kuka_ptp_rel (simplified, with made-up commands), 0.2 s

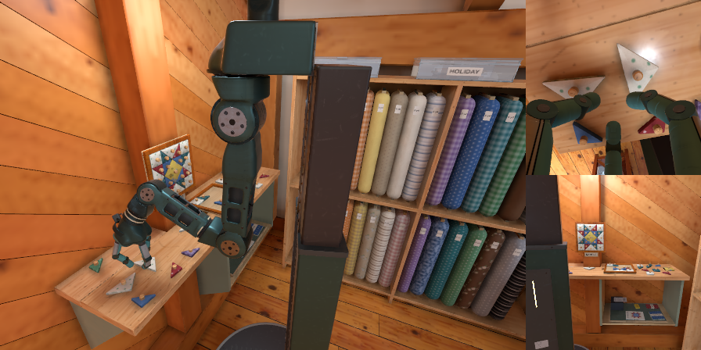R joints 6 -2 126 21 -89 151, 406 4 63, 2 -1 -100, -88 -48 -1, 34, tips 0 -26 152, 22 13 152, -22 13 152. Torso joints 682. Base. Camera -25 555 635, 8 -90 -42, -100 -10 1

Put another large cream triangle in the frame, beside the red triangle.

PTP_REL {A1 -5.33, A2 3.31, A3 -4.58, A4 -2.53, A5 1.53, A6 3.15}
GRIP(34.3)
